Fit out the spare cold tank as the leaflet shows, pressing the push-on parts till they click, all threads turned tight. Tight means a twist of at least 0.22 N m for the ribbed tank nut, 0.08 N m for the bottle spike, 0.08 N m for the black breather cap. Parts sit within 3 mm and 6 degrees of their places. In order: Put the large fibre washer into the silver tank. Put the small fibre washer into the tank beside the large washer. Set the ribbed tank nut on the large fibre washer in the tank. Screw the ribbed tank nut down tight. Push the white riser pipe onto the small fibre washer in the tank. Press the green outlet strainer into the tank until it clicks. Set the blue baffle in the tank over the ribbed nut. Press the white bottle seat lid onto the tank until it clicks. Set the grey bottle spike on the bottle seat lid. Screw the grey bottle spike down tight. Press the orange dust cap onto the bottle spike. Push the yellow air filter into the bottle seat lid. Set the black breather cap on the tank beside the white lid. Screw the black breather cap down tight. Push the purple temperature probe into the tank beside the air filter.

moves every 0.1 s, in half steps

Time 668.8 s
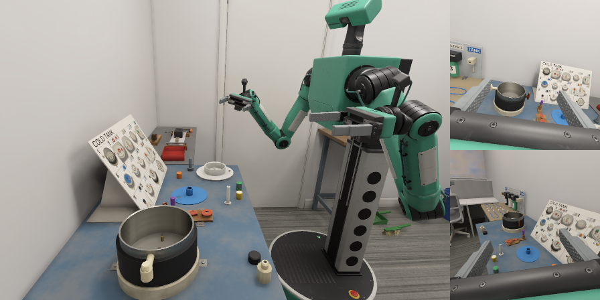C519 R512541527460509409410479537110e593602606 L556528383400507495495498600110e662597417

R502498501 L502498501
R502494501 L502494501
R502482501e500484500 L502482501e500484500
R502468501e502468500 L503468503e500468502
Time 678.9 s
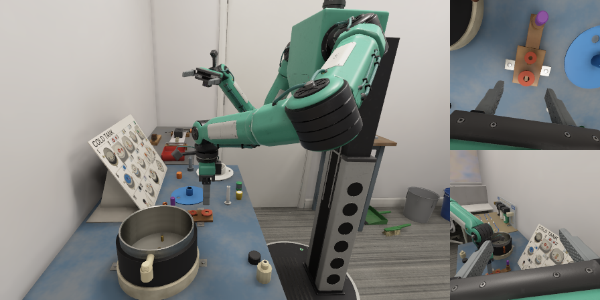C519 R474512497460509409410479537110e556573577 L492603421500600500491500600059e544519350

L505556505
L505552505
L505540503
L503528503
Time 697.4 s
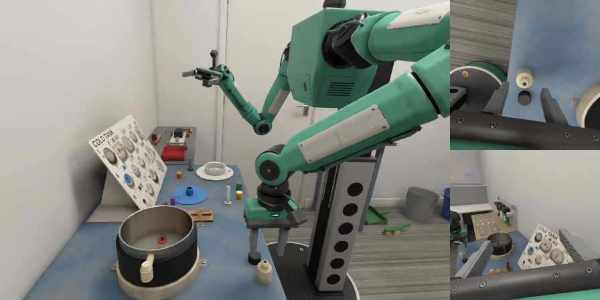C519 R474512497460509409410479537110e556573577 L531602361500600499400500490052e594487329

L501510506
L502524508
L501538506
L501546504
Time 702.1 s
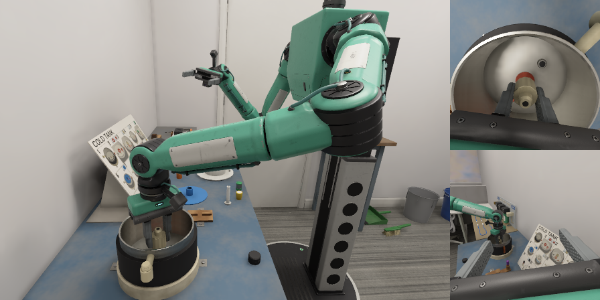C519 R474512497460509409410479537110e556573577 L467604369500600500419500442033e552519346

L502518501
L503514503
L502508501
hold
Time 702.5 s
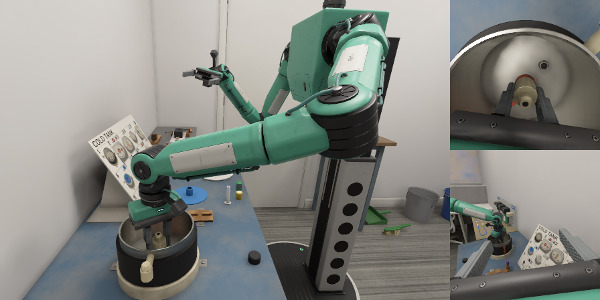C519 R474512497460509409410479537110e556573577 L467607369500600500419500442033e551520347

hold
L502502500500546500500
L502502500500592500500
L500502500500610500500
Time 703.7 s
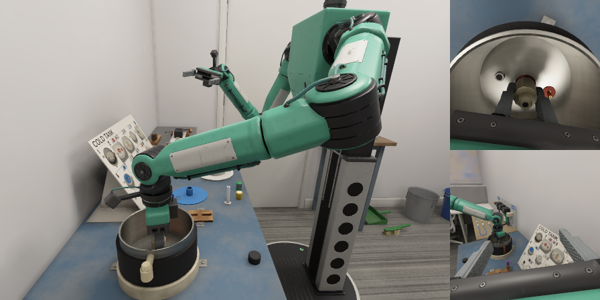C519 R475512497460509409410479537110e556573576 L468608369500600500482500598032e549516346

L493500504500612502500
L493500504500614502500e488492503
L493500506500614502500e488492503
L493498506500612502500e488492503
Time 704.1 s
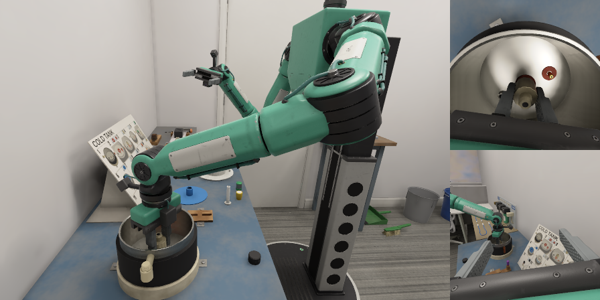C519 R475512497460509409410478537110e556573576 L468608368500600499553500585032e548514346

L494498508500612502500
L494498508500612502500
L494498510500614502500
L496498509500614502500
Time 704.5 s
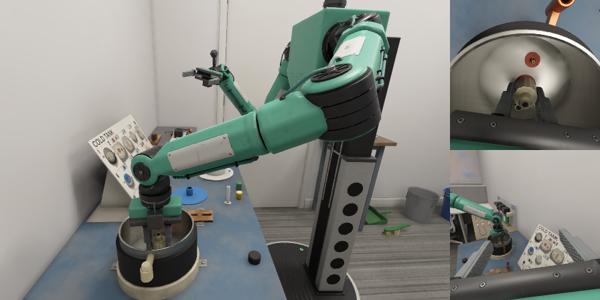C519 R474512497460509409410479537110e556573577 L467608368500600499598500518032e548512346

L496498509500612500500
L496498509500612500500
L498498509500614502500
L498498509500614500500
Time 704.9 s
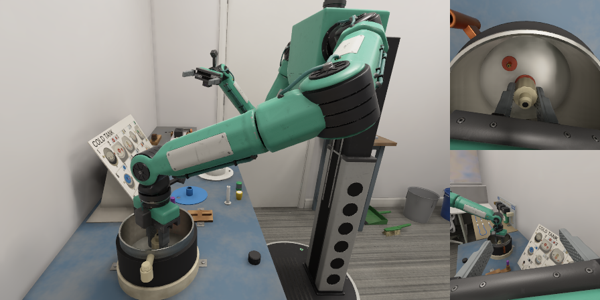C519 R474512497460509409410479537110e556573577 L467608368500600499572500431032e547511346

L500498508500604500500
L500498508500566500500
hold
hold
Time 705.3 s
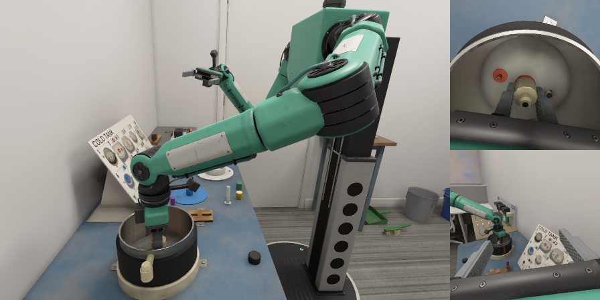C519 R474512497460509409410479537110e556573577 L467608368500600499531499405032e547511346

hold
L500496506500502500511
L501496506500494500500
L501496506500454500500
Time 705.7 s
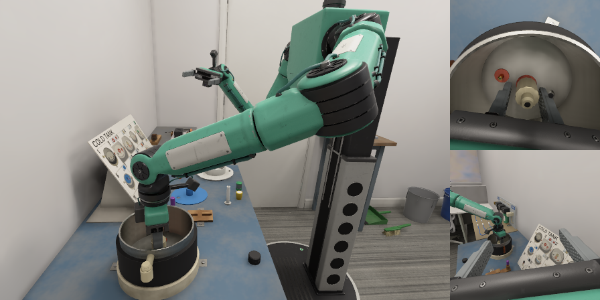C519 R474512497460509409410479538110e556573577 L467608369500600499536499407043e546511346

L502496501500412500500e496498501
L502496501500392500500
L502496501500390500500
L502498501500390502500
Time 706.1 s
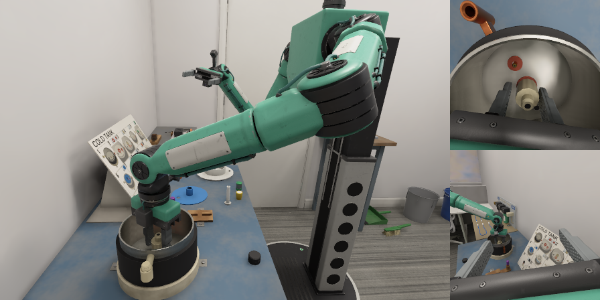C519 R474512497460509409410479537110e556573577 L467608369500600499592500460043e547511346

L502498501500388502500
L500496502500388500500
L502498501500390500500
L502498501500390500500
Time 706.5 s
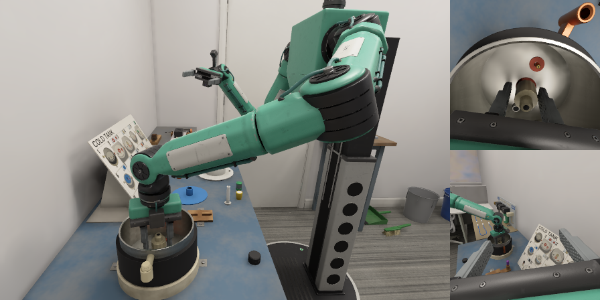C519 R474512497460509409410479537110e556573577 L467608369500600499595500532043e548513346

L502498501500388500500
L500496502500388500500
L503498503500390500500
L501498504500390502500
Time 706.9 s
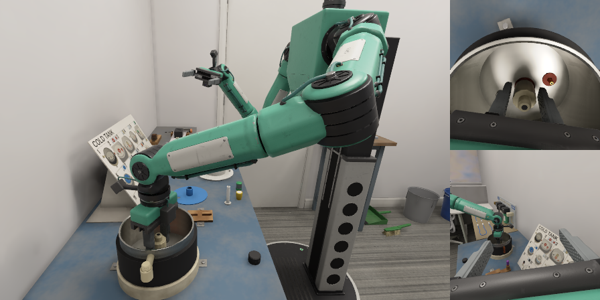C519 R474512497460509409410479537110e556573577 L467608369500600500539500592043e548515346

L502498501500390500500e499502502
L502496501500390500500
L500496502498388500500
L502498501500388500500
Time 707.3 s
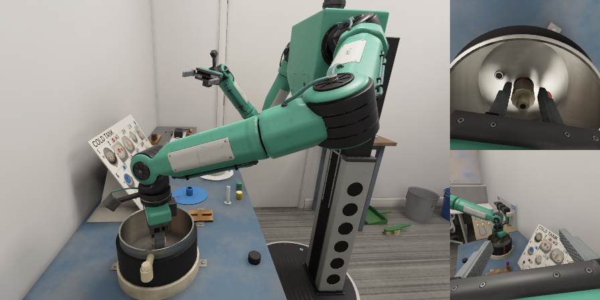C519 R474512497460509409410479537110e556573577 L467608369500600500448500586043e549516346

L502498501500390500500
L502498501500390500500
L503498503500390500500
L500496502500388500500
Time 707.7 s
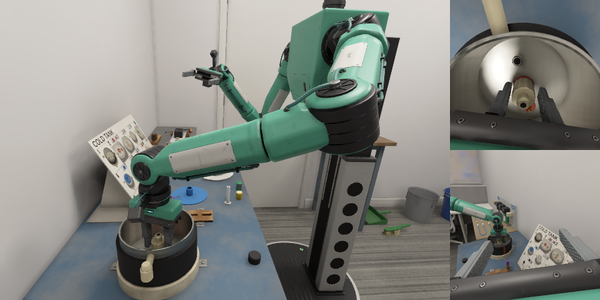C519 R474512497460509409410479537110e556573577 L467608369500600500402500519043e550518346

L502498501500388500500
L503498503500390500500
L503496503500398500500
L502498501500436500500e495502503
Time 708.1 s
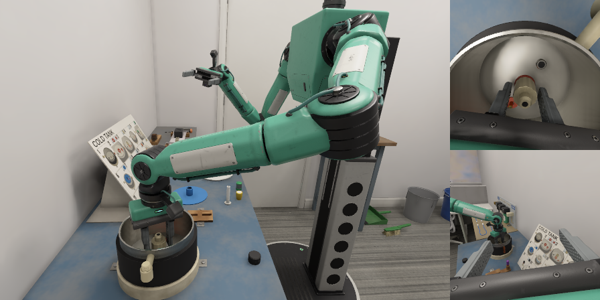C519 R474512497460509409410479537110e556573577 L467608369500600500416499446043e551520347

L500498502500476500500
hold
hold
L502496501500502500486
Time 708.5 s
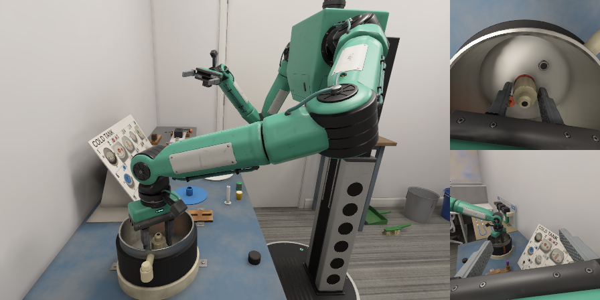C519 R474512497460509409410479537110e556573577 L467608369500600500419500442042e551520347

hold
L502498500
hold
L502498500500506500494
L502498500498546500500
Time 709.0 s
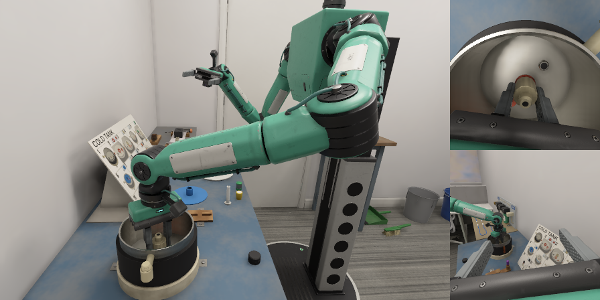C519 R474512497460509409410479537110e556573577 L467608369500600500418500443033e551520347

L500498500498588500500
L500498500500608500500
L500498500500612500500
L498498499498612500500
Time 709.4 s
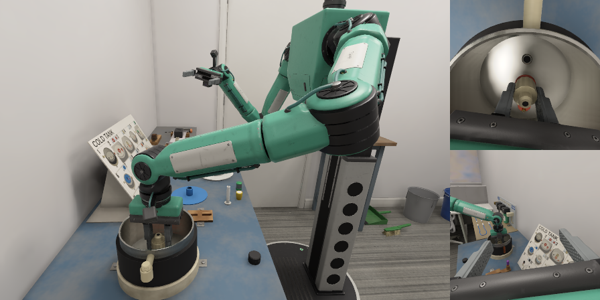C519 R475512497460509409410479537110e556573577 L467608369500600500401500513033e550518347

L498498499499612502500
L496498499500614502500
L494498500499614502500
L494498500500612502500
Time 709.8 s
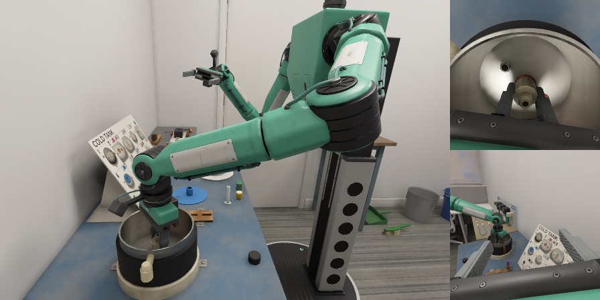C519 R475512497460509409410479537110e556573576 L468608369500600500435500576033e550517346

L492498502500612502500e488490503
L492498502500612502500e488490503
L493498504500612502500e488492503
L491498504500614502500
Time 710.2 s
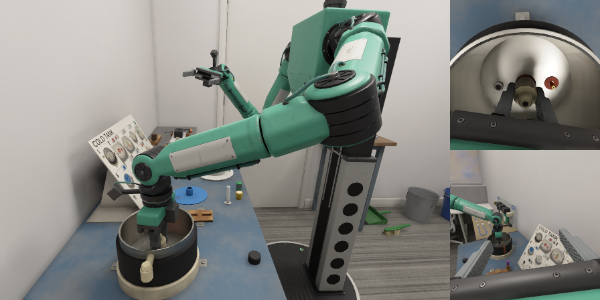C519 R475512497460509409410478537110e556573576 L468608368501600499523500597033e549515346

L491498506500614502500
L491496506500612502500
L492496508500612502500
L494496510500612502500
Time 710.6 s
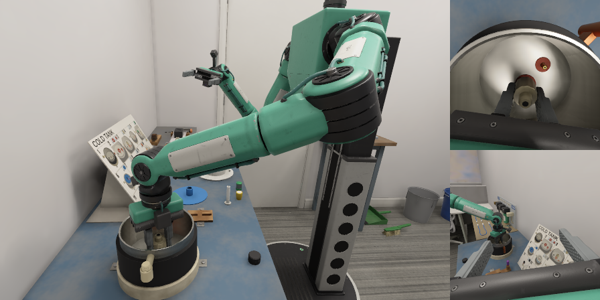C519 R474512497460509409410479537110e556573576 L468608368500600499588500548033e548513346

L494496510500614502500
L495496512502614501500
L497496511502612500500
L497496511500612500500
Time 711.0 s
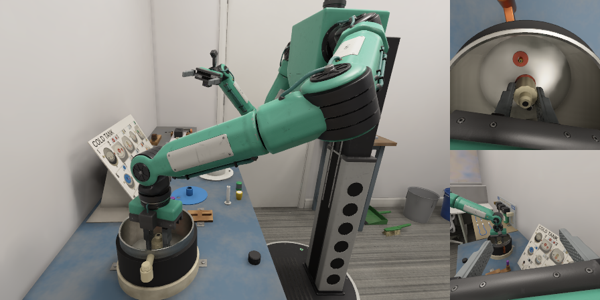C519 R474512497460509409410479537110e556573577 L467608368500600499594500467033e547512346

L499496511502614500500e488490503
L499496511502614500500
L501496510500604500500
L501496510500566500500
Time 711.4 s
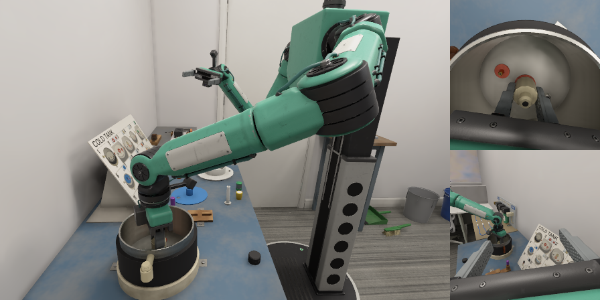C519 R474512497460509409410479538110e556573577 L467608368500600499540499409033e546510346

L502496508
L502496508500506500500
hold
hold
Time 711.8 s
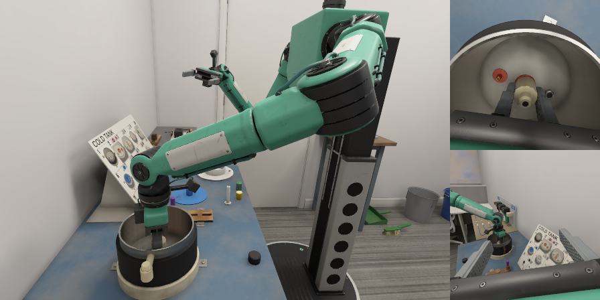C519 R474512497460509409410479537110e556573577 L467608368500600499530499405033e546510346

L502496501
hold
hold
hold
L503496503500500500510
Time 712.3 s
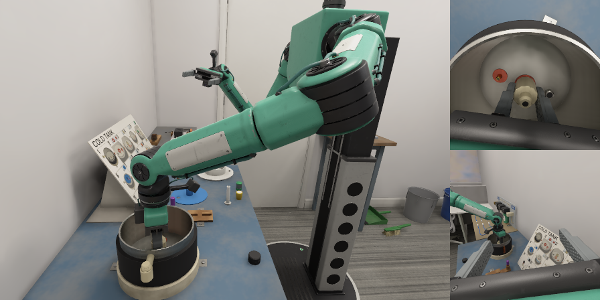C519 R474512497460509409410479537110e556573577 L467608368500600499530500405033e546510346

hold
L503498505500496500500
L501498506500462500500
L501498504500420500500
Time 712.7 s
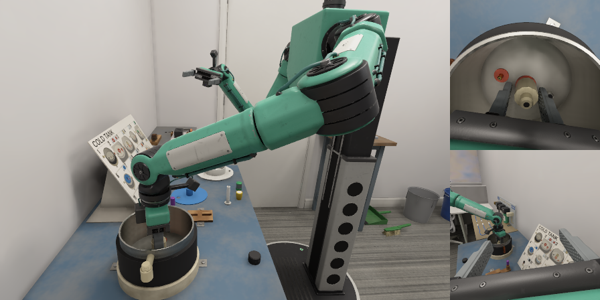C519 R474512497460509409410479537110e556573577 L467608369500600499535500406043e546511346

L500496502500396500500
L502496501500390500500
L502498501500388500500
L502498501500388500500
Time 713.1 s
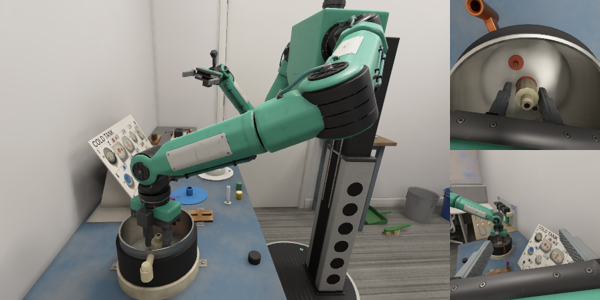C519 R474512497460509409410479537110e556573577 L467608369500600499590500457043e547512346

L503498503500390500500
L501496504500390502500
L500496502500388502500
L502498501500388500500e497502503
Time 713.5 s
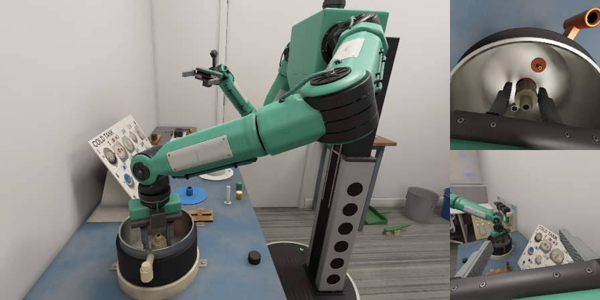C519 R474512497460509409410479537110e556573577 L467608369500600500588501548043e548514346

L504498501500390500500
L502496501500390500500
L502498501500388500500
L500498502500388500500
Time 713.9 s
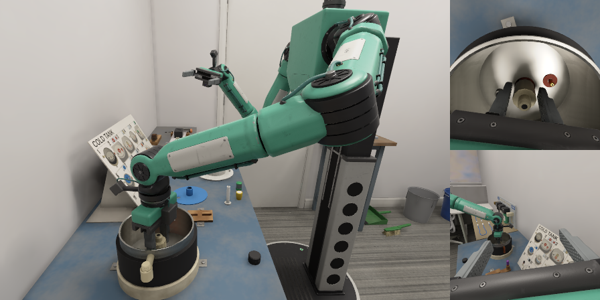C519 R474512497460509409410479537110e556573577 L467608369500600500523500597043e549515346

L500498502500390500500
L502498501500390500500
L503496503500390500500
L503496503500388500500
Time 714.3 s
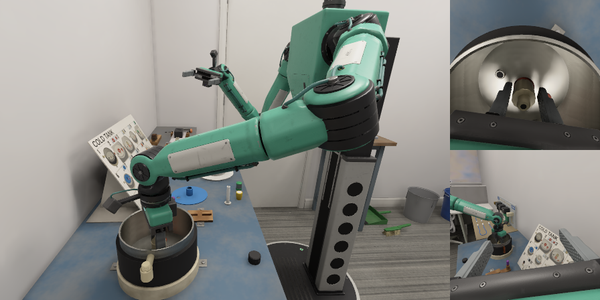C519 R474512497460509409410479537110e556573577 L467608369500600500443500583043e550517346

L502498501500388500500
L500498502500390500500
L500498502500390500500e497506505
L502498501500388500500
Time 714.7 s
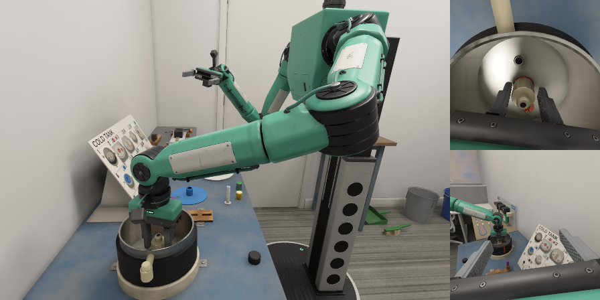C519 R474512497460509409410479537110e556573577 L467608369500600500401500513043e550518347

L502496501500388500500
L503498503500392498500
L502498501500428498500
L502498501500472500500
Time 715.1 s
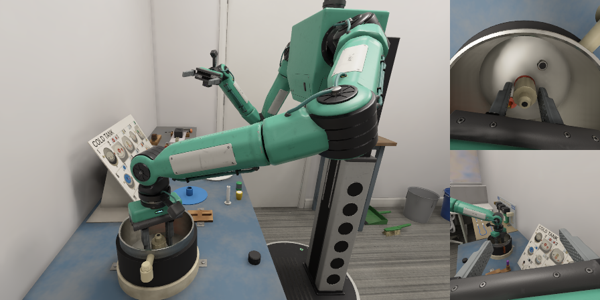C519 R474512497460509409410479537110e556573577 L467608369500600500415500447043e551520347

hold
hold
L502496501498500500486
hold
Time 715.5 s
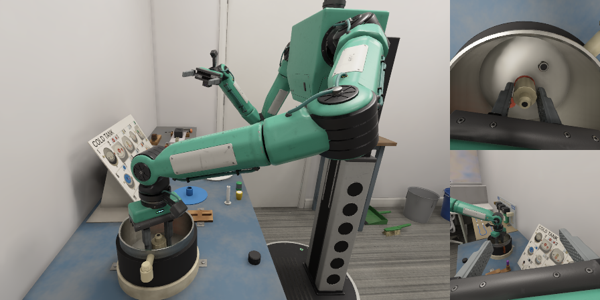C519 R474512497460509409410479537110e556573577 L467608369500600499419499442033e551520347

L500498502500500500500
hold
L500498502500504500500
L500498502500538500495
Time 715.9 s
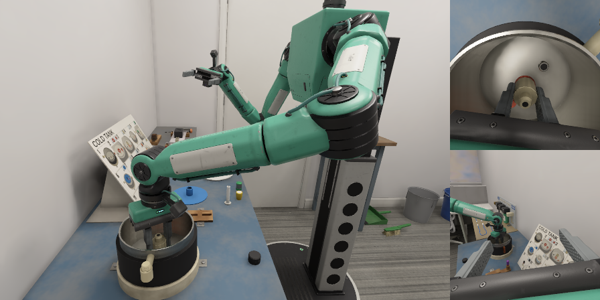C519 R474512497460509409410479537110e556573577 L467608369500600499416500446033e551520347

L500498502500582500500
L500498500500604500500
L498498500500610500500
L498498500500612500500
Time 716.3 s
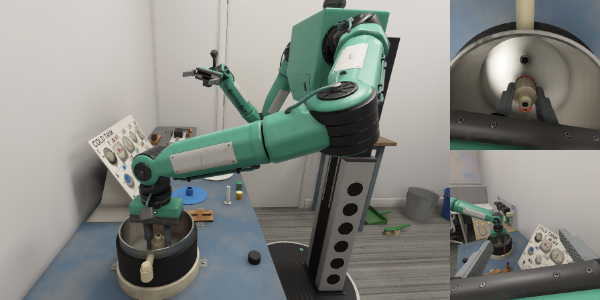C519 R475512497460509409410479537110e556573577 L467608369500600499402500519033e551519347

L498498500500614500500e490490501
L496498501500614500500
L496498501500612500500
L496498501500612502500
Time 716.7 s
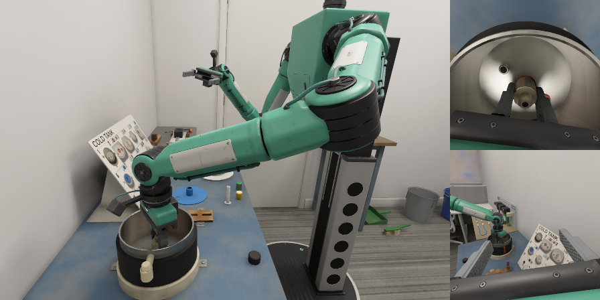C519 R475512497460509409410479537110e556573576 L468608369500600500449500586032e550517346

L494498501500612502500
L495498503500612502500
L495498503500614502500
L493496504500614502500e488486501
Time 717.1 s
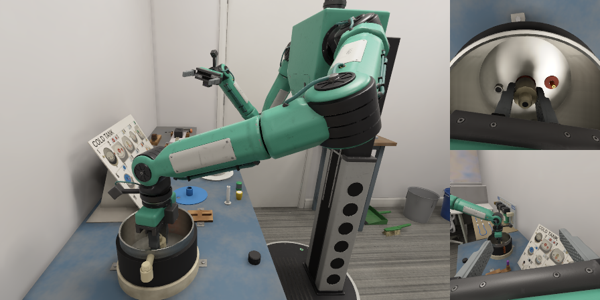C519 R475512497460509409410479537110e556573576 L468608368500600499530500595032e549516346

L493496506500612502500
L493496506500612502500
L495496505500612502500
L496496507500614502500
